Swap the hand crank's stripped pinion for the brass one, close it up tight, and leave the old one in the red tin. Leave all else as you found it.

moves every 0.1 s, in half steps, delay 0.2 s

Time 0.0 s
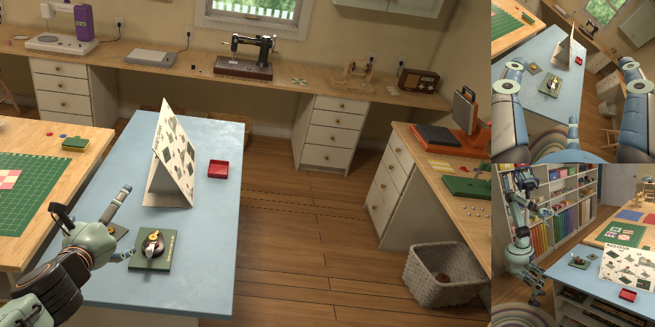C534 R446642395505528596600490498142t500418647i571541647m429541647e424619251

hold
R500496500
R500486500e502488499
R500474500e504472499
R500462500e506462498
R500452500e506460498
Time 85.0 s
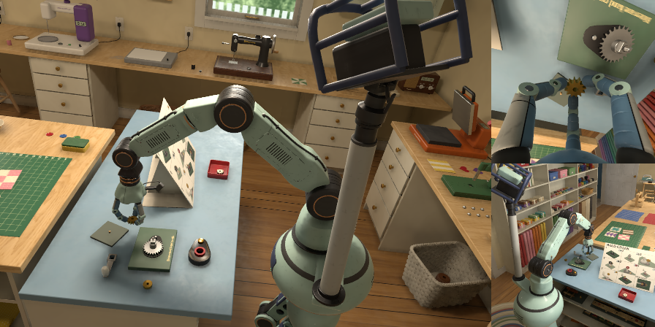C534 R439717479500600500485500401028t500481646i522512646m482511645e511601473

R541500493499490498500
R517500496499496498500
hold
hold
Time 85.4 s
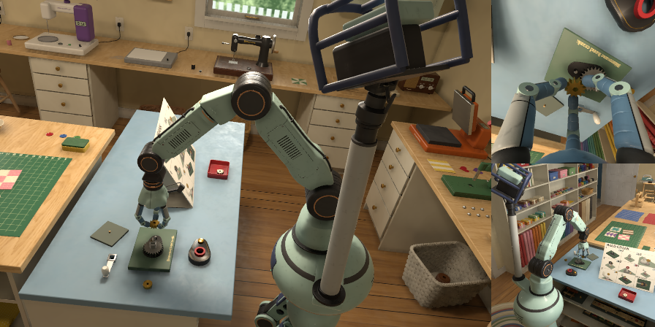C534 R453717477500600500498500400028t500481646i522512646m482511645e517596473

R498500501
hold
hold
Ri484493493m513495495
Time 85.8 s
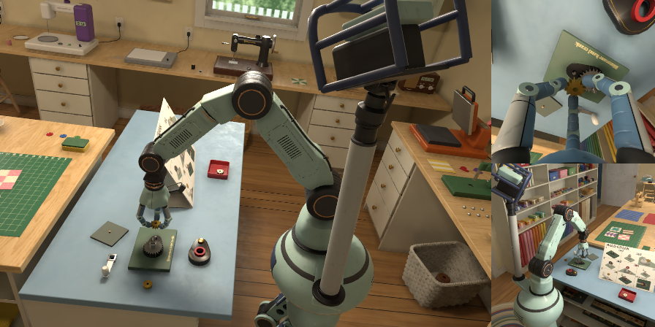C534 R453717477501600500498500400028t500481646i522512646m482511645e517596473

hold
hold
R500508500501502502500
R500520500501504502500
R500532500500508500500
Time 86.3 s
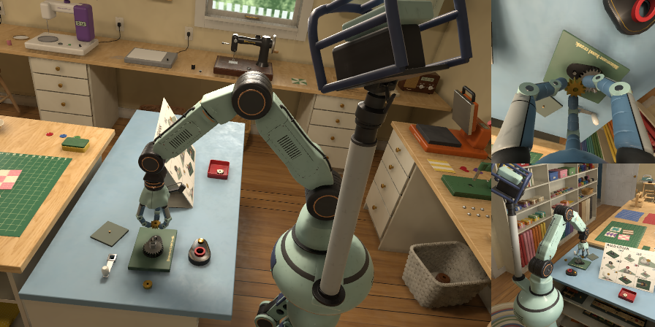C534 R452717477500600500498500400028t500481646i522513646m481511646e516596473

R500538500500508500500
R500536500500506500500
R502528499
R500518500
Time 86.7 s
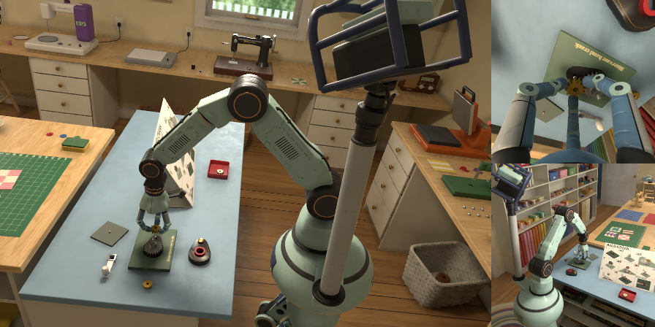C534 R453724477500600500493500400028t500481646i522513646m481511646e513600473

R500510500
hold
hold
R500500500t501508497i484491492m514495494
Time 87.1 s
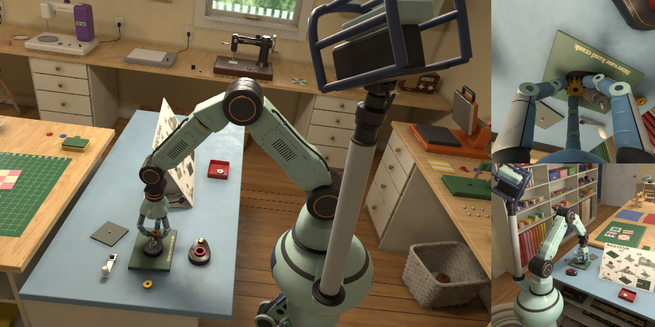C534 R453727477500600500492500400028t500481646i522513646m481511646e511601473

hold
hold
hold
R500500500500498500500
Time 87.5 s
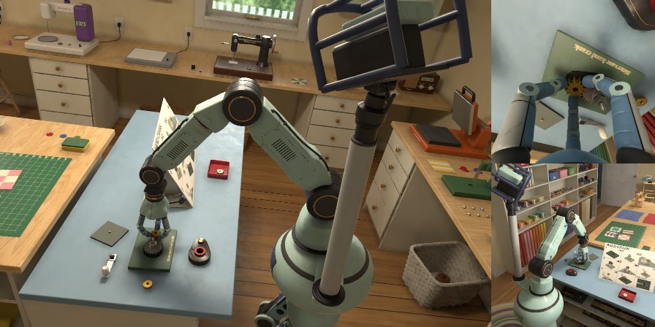C534 R453728477500600500492500400028t500481646i522512646m481511646e511601473

R500504500
R500510500
R500512500
R500510500
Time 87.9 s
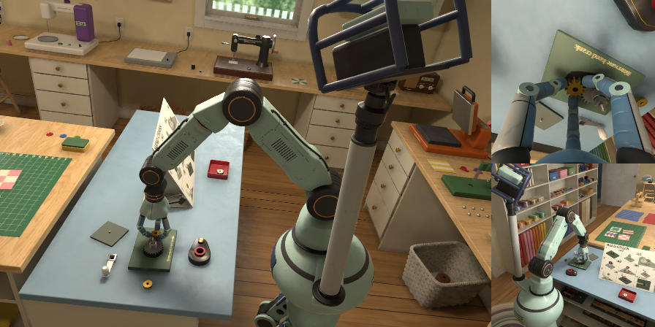C534 R453729477500600500493500400028t500481646i522512646m481511646e511602473

R500510500
R500512500
R500512500
R500510500
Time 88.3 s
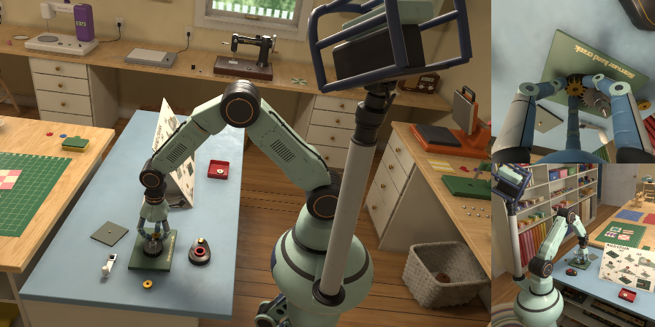C534 R453731477500600500493500400028t500481646i522512646m481511646e510603473

hold
hold
Rt501506497i487494494m510497496
R500500500500498500500t500502499i496498498m504499499
R500494500t500499500i501500500m499501500
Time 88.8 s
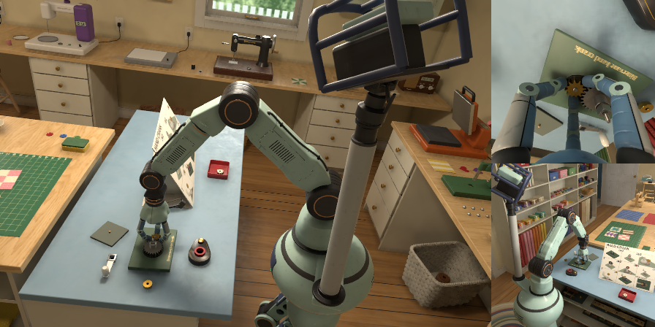C534 R453732477500600500493500400028t500480646i522512646m482511646e509604473

R500486500t500497500i502501500m497502500
R500474500t500495500i504502500m496502500
R500464500t500481500i515509500m485509500
R506446498500506500500t500471500i524514500m476514500
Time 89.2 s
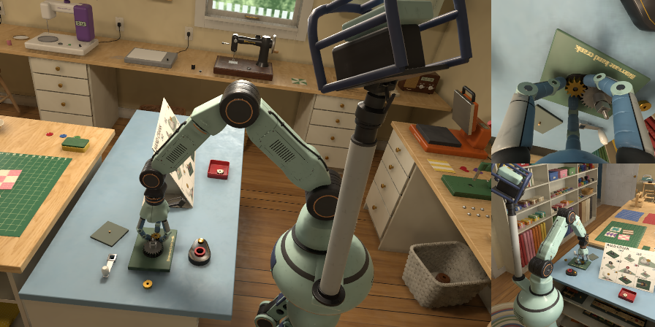C534 R453729477500600500494500400034t500477646i525513646m479513646e511602473

R519436495500514500500t500472500i521513500m477513500
R549450484500534500500t500483500i512507500
R578476476500554500500i504503500
R590492472500566500500
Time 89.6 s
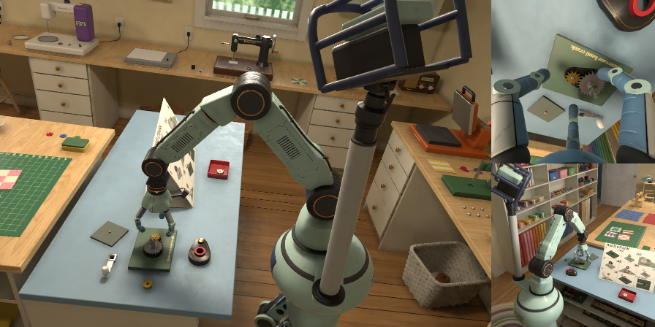C534 R458718475500600500481500402090t500447646i547527646m455526647e519594472

R594498471500570500500
R596502469500570497500
R591506473500566497500
R578522476500558500500
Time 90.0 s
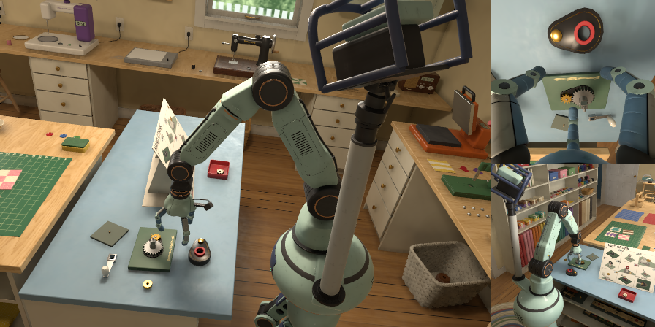C534 R478717469499600501436500423093t500445647i547527647m453527646e530585469

R563536480500546500500m499500500
R537536488499526498500
R510528497
R500516500
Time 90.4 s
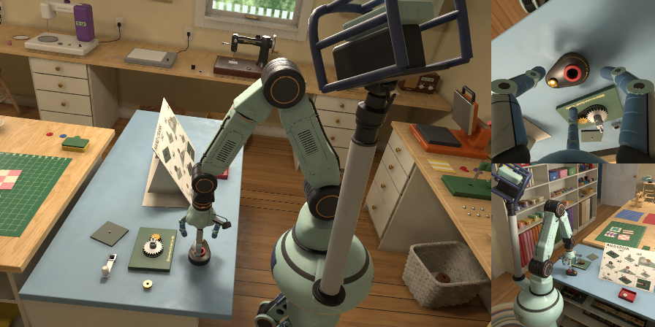C534 R491723464499600501414500449094t500445647i547527647m453527646e532584467

hold
hold
hold
hold
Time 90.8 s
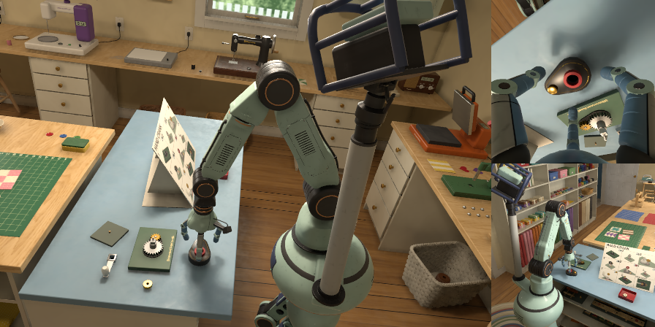C534 R491725464500600500414500449094t500445647i547527647m453527646e530585467

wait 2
R500510500t500505500i496497500m505497500
R500522500
R498538501i496497500
R500548500t500505500i495498500m505498500
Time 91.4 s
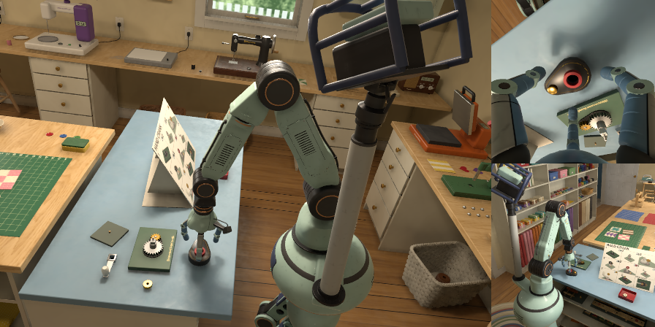C534 R491727464500600500414500449089t500447647i546526647m454526646e528586467

R500540500t500505500i495498500m505498500
R500524500t500505500i495498500m504498500
R500512500500500500500t500505500i496497500m504497500
R500506500t500505500i496497500m504497500
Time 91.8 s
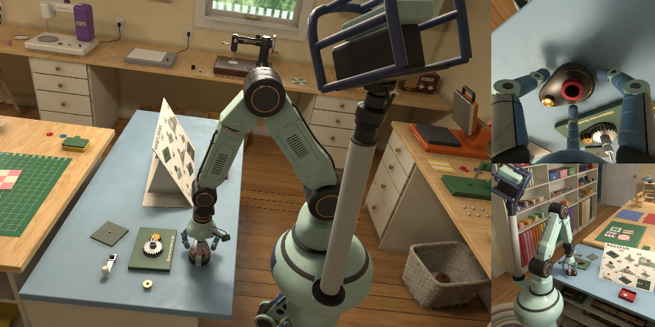C534 R491735464500600500414500449077t500453647i540524647m460523646e521592467

Rt500499500i496497500m499500500
Rt500502500i497499500m502498500
R500502500t500508499i491495499m509494499
Rt500514497i485492496m517490496
Rt500515497i483490496m518489496
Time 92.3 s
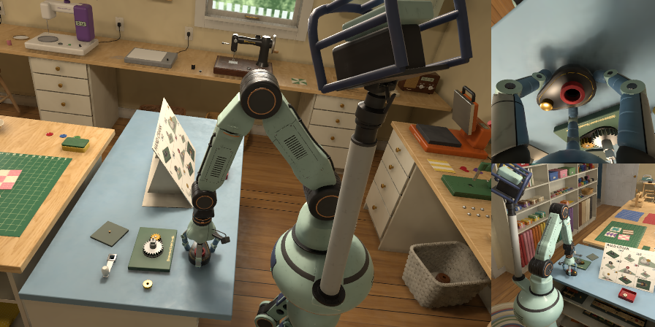C534 R491736464500600500414500449071t500456646i536521646m462522646e521592467

hold
Ri484490496
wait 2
R500494500
R500486500
R500476500
R500466500
R500448500
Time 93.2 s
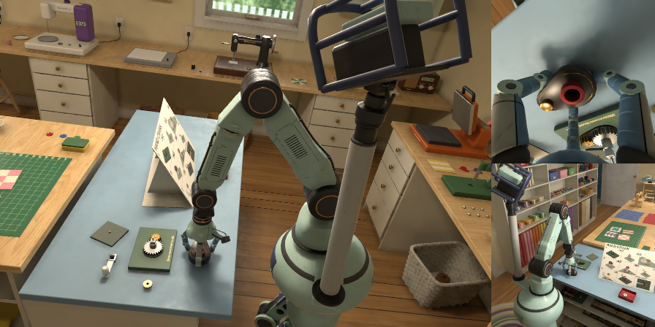C534 R491734464500600500414500449070t500456646i536521646m462522646e523590467

R496432501
R477424500
R456426499
R429448498
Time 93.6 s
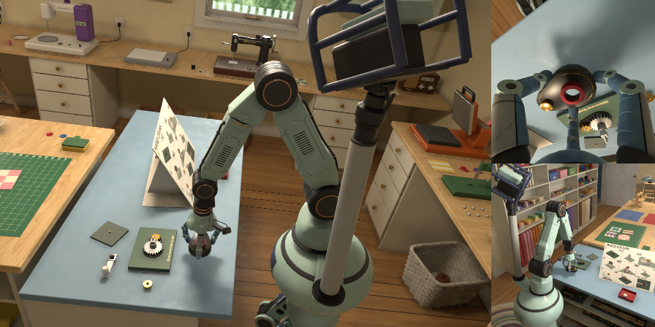C534 R490722464500600500414500449070t500456646i536521646m462522646e534583467

R409472498500502500500
R399490499
R401498498
R408502500
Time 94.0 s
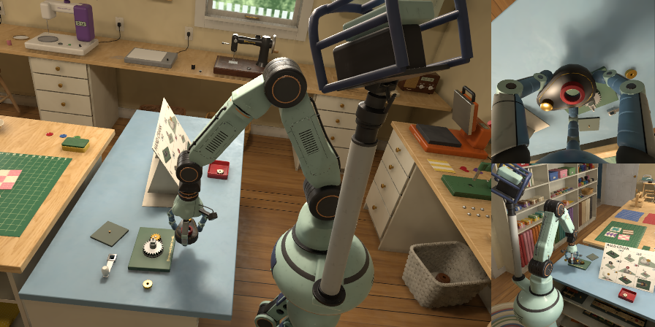C534 R474712464500600500414500450070t500456646i536521646m462522646e530586467

R418502499
R443508499
R472514500501502502500m516488496
hold
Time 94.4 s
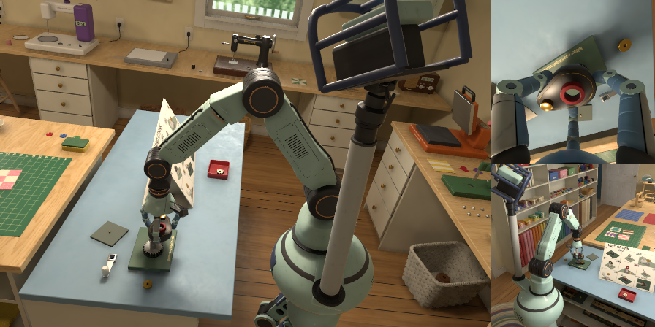C534 R455713464500600500414500450070t500456646i536521646m462522646e519593467

hold
R500498500
hold
hold
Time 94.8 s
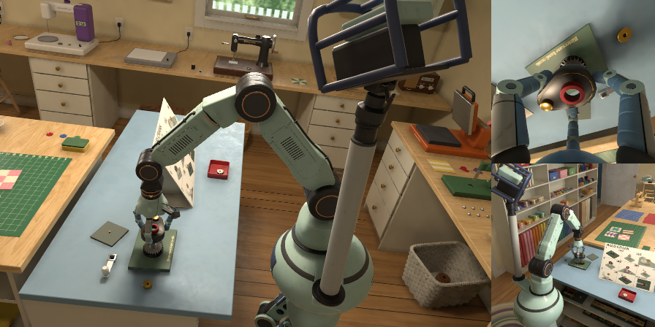C534 R453714464500600501413500451070t500456646i536521646m462522646e518595467

hold
hold
R502506499
R500516500
R500528500
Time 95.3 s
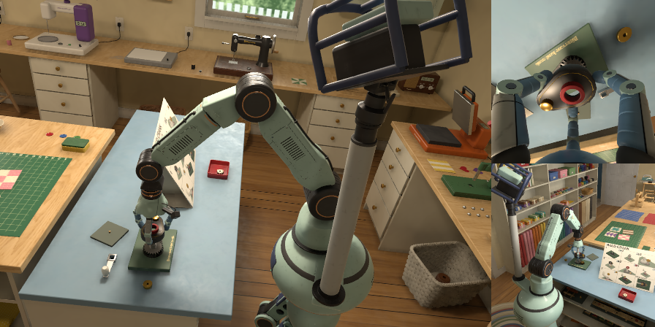C534 R453715464500600501413500451070t500456646i536521646m462522646e518595467

R500534500500498500500
R500532500
R500524500
R502516499
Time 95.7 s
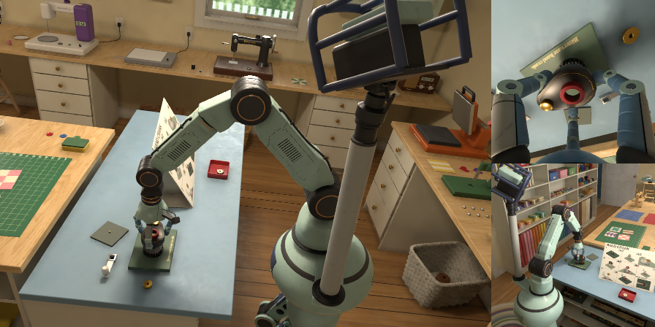C534 R453722464500600500414500450070t500456646i536521646m462522646e514598467

R500508500
hold
R500500500
hold
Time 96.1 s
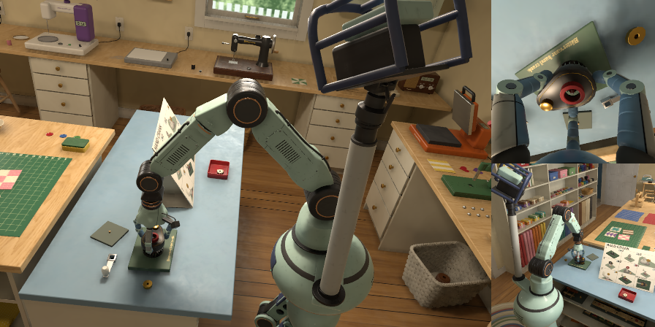C534 R453724464500600500414500450070t500456646i536521646m462522646e513599467

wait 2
R500498500499502498500
R500502500
R500506500
R500508500
R500508500
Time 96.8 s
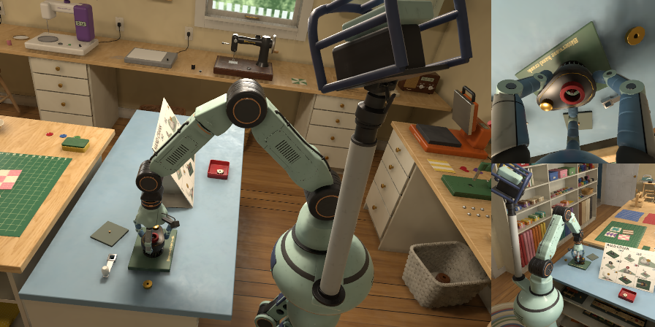C534 R453725464501600500413501451070t500456646i536521646m462522646e513600467

R500510500
R500510500
R500508500
R500508500
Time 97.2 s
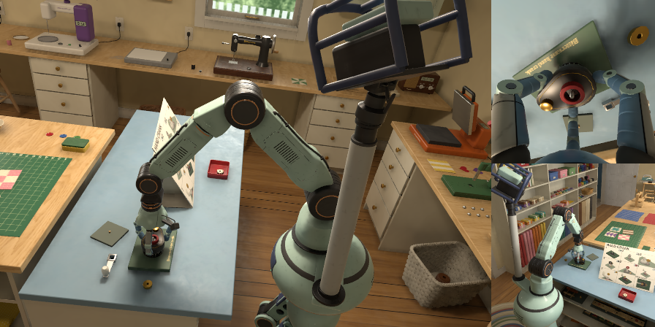C534 R453727464501600500413501451070t500456646i536521646m462522646e511601467

R500510500
R500510500
R500508500i485489496m516487496
R500508500
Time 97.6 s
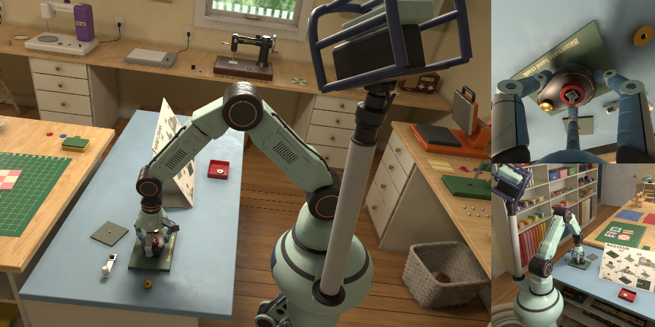C534 R453729464501600500413501451070t500456646i536521646m462522646e510602467

R501510502
R500510500
R500506500
R500502500
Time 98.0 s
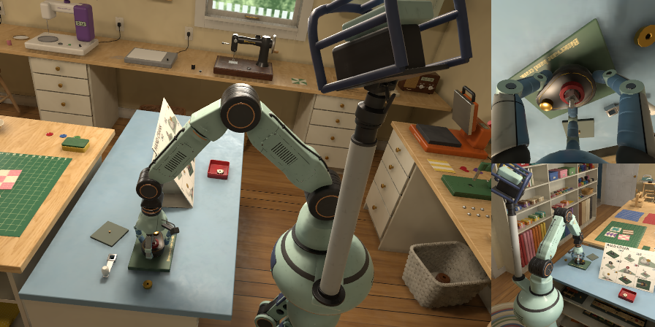C534 R453731464501600500413501451070t500456647i536521646m462521646e509603467

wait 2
R500502500500498500500t500507499i492495499m508494499
R500500500t500499500i499500500m500500501
R500494500t500498500i502501500m498501500
R500486500t500496500i504502500m497502500
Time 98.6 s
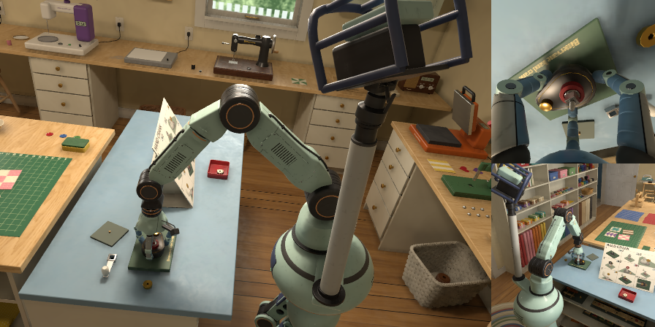C534 R453732464500600500413500450071t500455647i536521647m461521646e509603467

R500472500i504502500m497502500
R499458498500498500500m498501500
R488444494500488500500i503502500m499501500
R471436490502472499500
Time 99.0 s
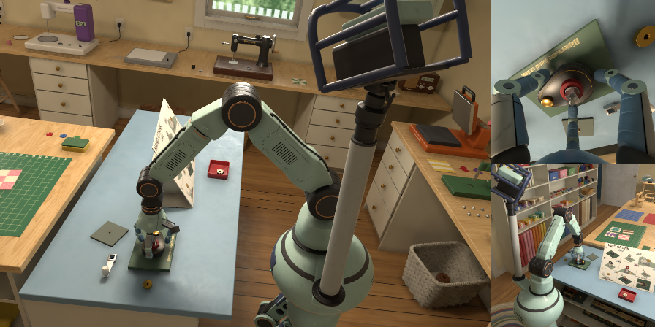C534 R453727464500600500414500450079t500451647i540523647m458523647e512600467

R445456480504448499500
R424484469506428498500
R413500462506418498500
R413504465506416498500
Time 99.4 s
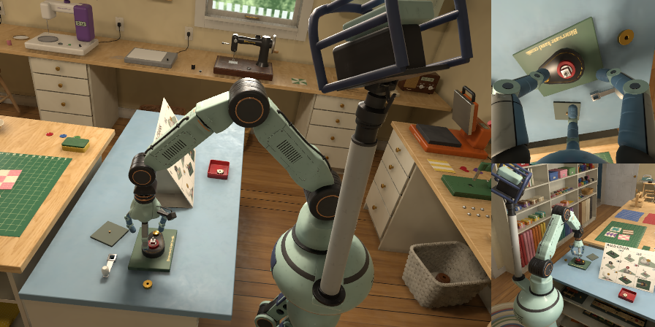C534 R444717461500600502431502427081t500451647i542524647m458524647e511602464

R421516468505422496500
R430528474505434496500
R458532483504460499500
R484528493501484502500
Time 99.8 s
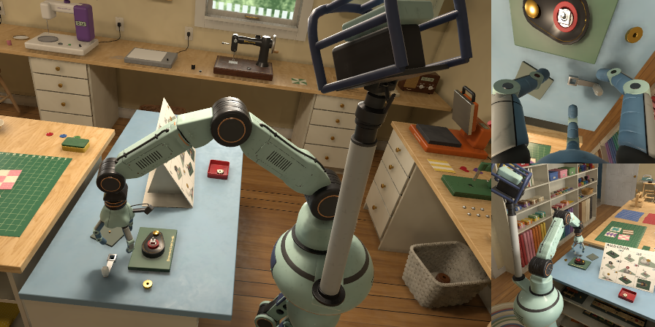C534 R426719454501600507485507401081t500451647i542524647m458524647e500617459

R499516498
hold
hold
hold
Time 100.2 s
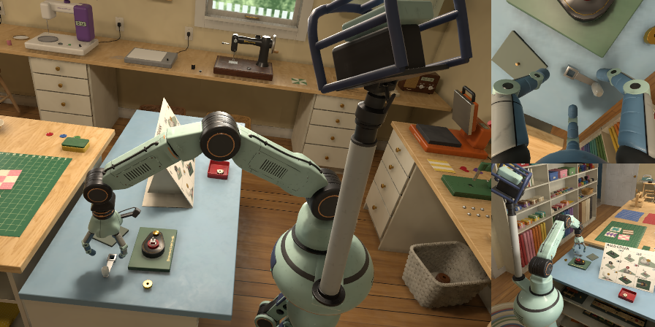C534 R423723452500600508497508400081t500451647i542524647m458524647e498620458

hold
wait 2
R498512501502498499500t500512500i490494500m510494500
R497528503
R498548501500496500500t500512500i490494500m511494500
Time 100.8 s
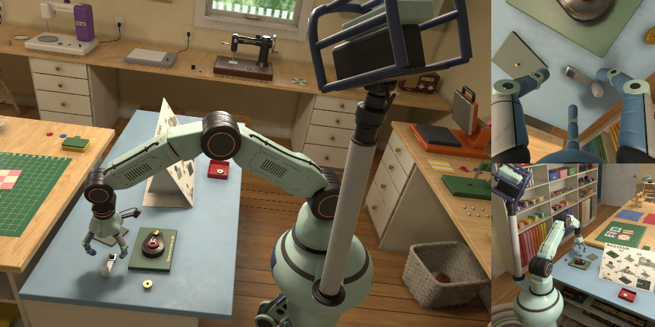C534 R423724452500600508497508400081t500451647i542524647m458524647e498620458

R498556501t500503499i496498499m505498499
R500548500500498500500t500508498i489494497m511494497
R500528500t500503499i496498499m504498499
R500516500t500508498i491494497m510495497
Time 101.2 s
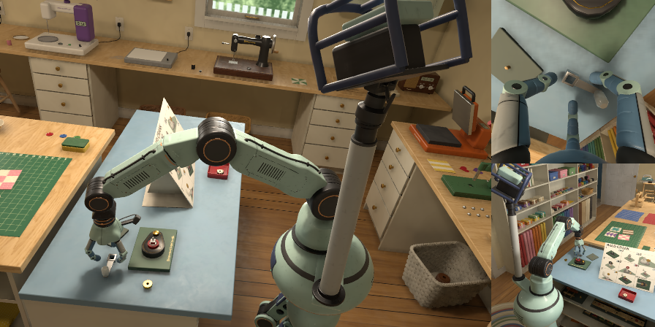C534 R422734453500600509499509400056t500464646i531518646m469518646e495626457

R500508500t500498501i503502501m496502501
R500504500i504502502
Rm494503502
hold
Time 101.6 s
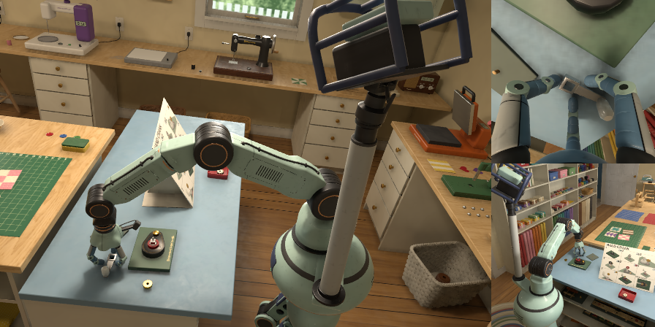C534 R422737453500600509500509400045t500469645i526515645m474515645e494628457

hold
Ri495497500m504498501
Ri496498501
Rm504498501
hold
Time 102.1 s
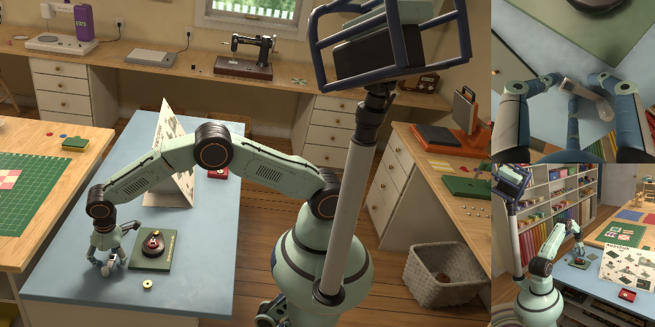C534 R422737453500600509499509400049t500466646i527516647m472516647e494628457

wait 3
Rm500500501
hold
Rm501500500
hold
hold
Rt500504500i494496499m506496499
hold
Rt500504500i494496499m506497499
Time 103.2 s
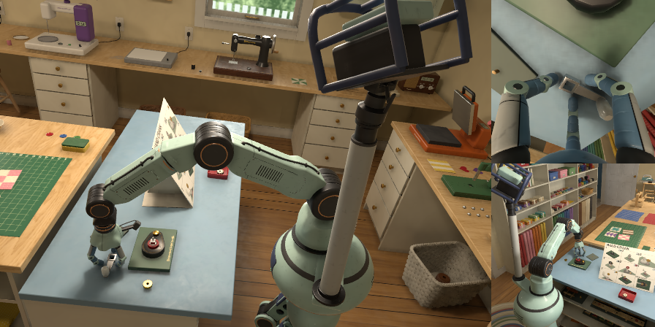C534 R422737453500600508499508400046t500466646i525515648m475515647e495628457

Rt500504501i495497500m505497500
Rt500504500i495497500m505498500
Rt500505500i495498500m504498500
Rt500501500i498499500m501500500
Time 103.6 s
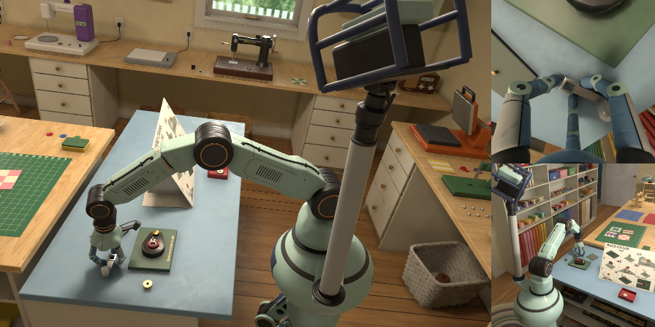C534 R422737453500600509499509400031t500471647i518510647m481511647e494628457

Rt500506498i492495496m508495496
Rt500512495i485491491m515491492
Rt500516493i480488488m520489488
Rm518489490
Ri483489490m516489490
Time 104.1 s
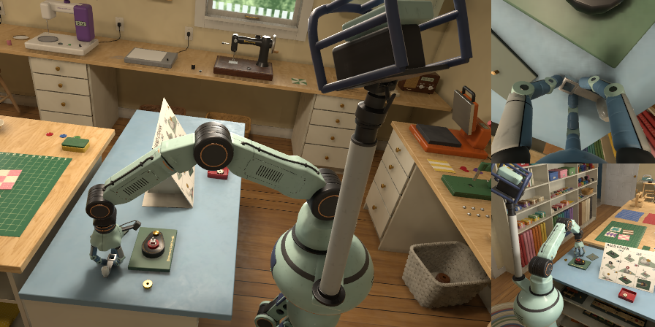C534 R422737453500600509500509400026t500473646i516510646m484510646e494628457

Ri484488490
Rm515488491
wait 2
R500492500
R500482500
R500472500
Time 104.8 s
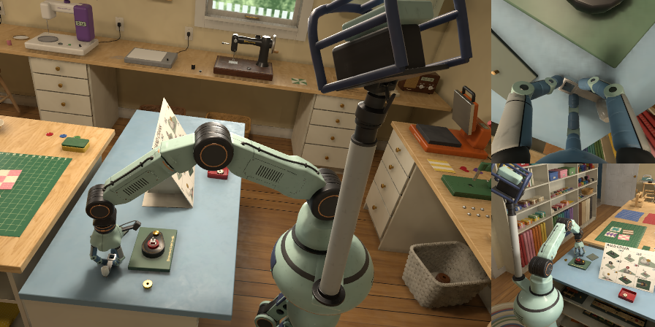C534 R422737453500600509500509400025t500474646i515510646m485510646e495627457

R500460500
R500440500
R507420502i485487490m515487491
R534416511497500500500
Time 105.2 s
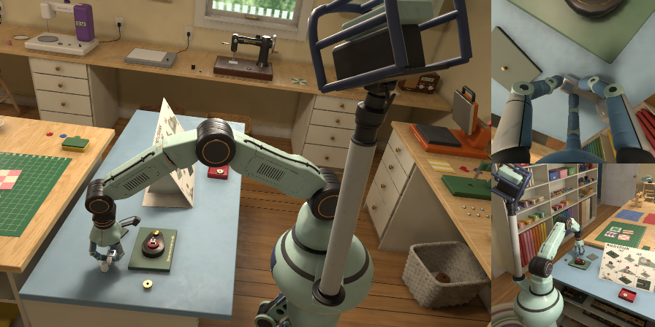C534 R422730453500600509500509400025t500474646i515510646m485510646e497622458

R563424521494498499500
R588450530492498496500
R604480534491498495500
R603504536492498496500
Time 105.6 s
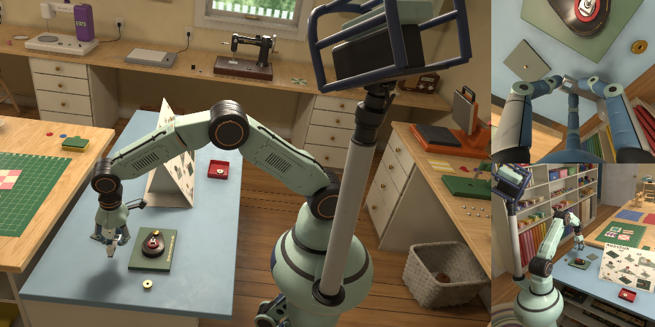C534 R431713456500600506500506400025t500473646i515509646m485509646e508605461

R592514531492498496500m513487491
R555522517
R521526507
R503518500499500498500
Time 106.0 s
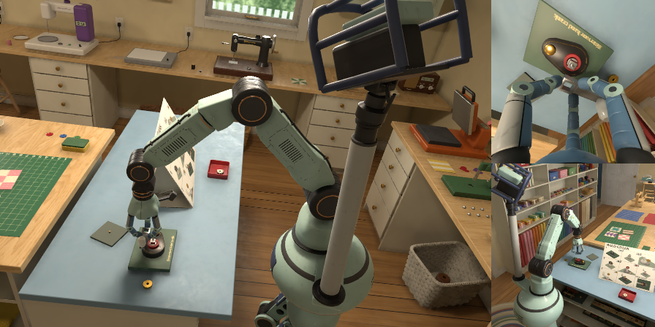C534 R452714462502600500502500400025t500473646i515509646m485509646e517595466

R500506500i486487491
hold
hold
hold
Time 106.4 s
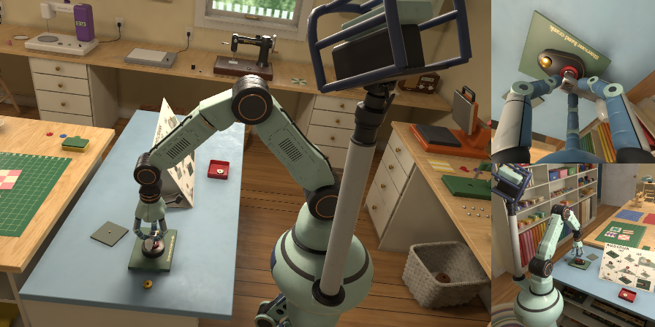C534 R453717462502600499502499400025t500472646i515508646m485508646e516596466

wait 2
R500500500501500502500
R500500497500498503500
R499502496500498503500
R500506497
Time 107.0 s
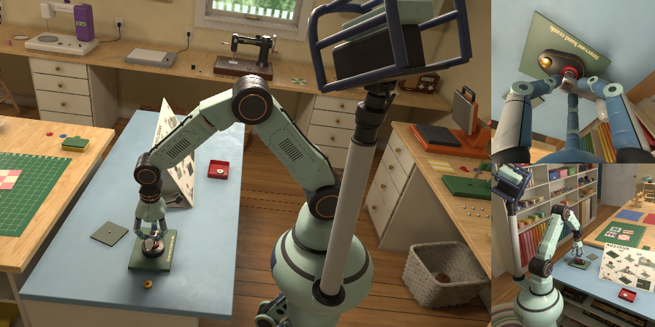C534 R453717462502600500502500400025t500472646i515508646m485508646e516596466

R500508500t500517493i487487491m513487491
R500508500
R500510500
R500510500
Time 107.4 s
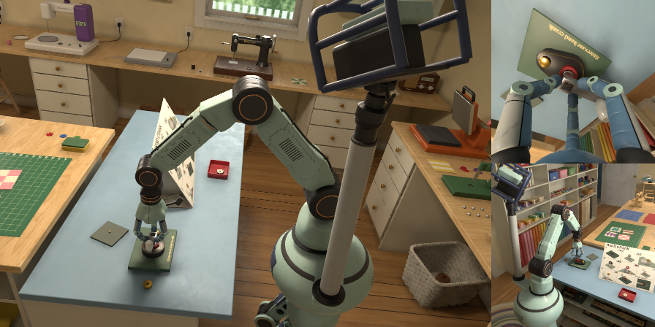C534 R453719462501600500503500400025t500472646i515508646m485508646e516597466

R500510500
R500510500
R500510500
R500510500i488487492m512487491
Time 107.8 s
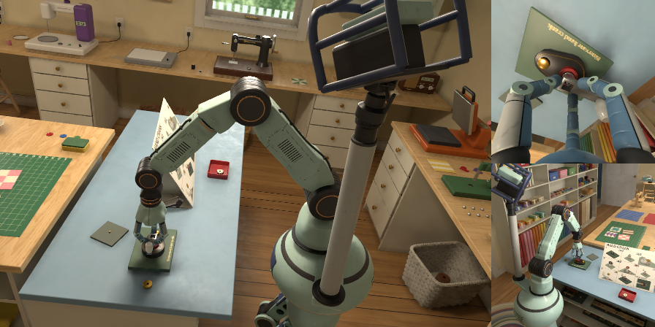C534 R453721462501600500503500400025t500472646i515508646m485508646e514598466

R500508500
R500508500
R500510500
R500510500
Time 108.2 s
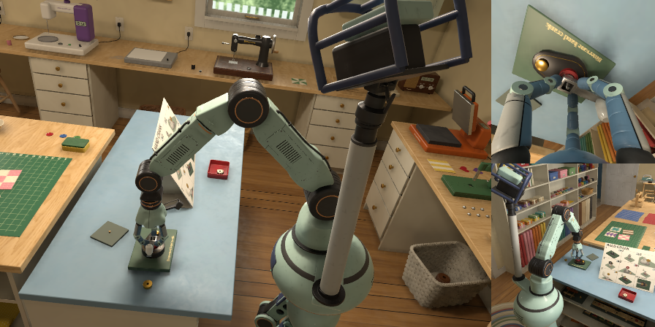C534 R453723462501600500503500400025t500472646i515508646m485508646e513599466

R500508500
hold
Rt500518493m511487492
hold
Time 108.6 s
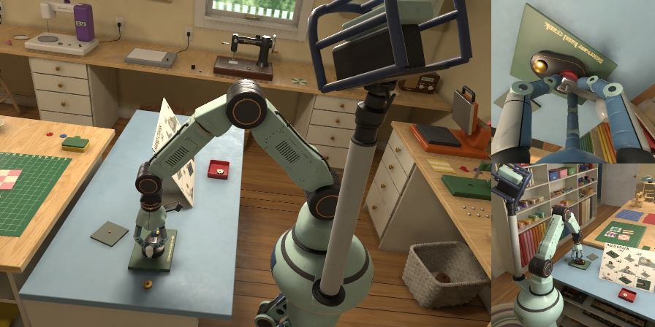C534 R453724462501600500503500400025t500472646i515507646m485508645e513599466

hold
R500502500500498500500t500509497i494494497m505493497
R500500500t500500499i499500500m501500500
R500492500t500498500i502501500m498501500
R500484500t500496500i504502500m497502500
R500470500t500490500i514508499m487507499
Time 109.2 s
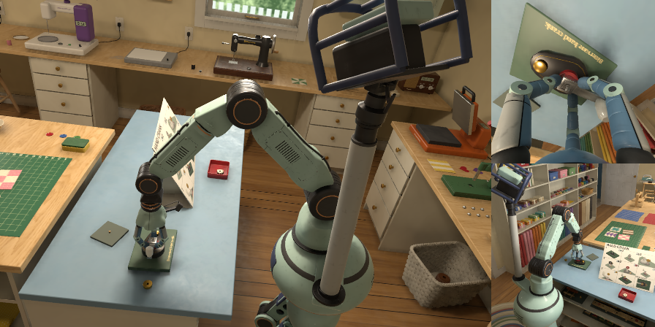C534 R453724462501600500503500400029t500470646i516509647m484509646e513599466

R500454500t500489500i516509500m485509500
R501432492500494500500t500496500i512508500
R501416479500486500500t500502500m494504501
R504414453500472500500
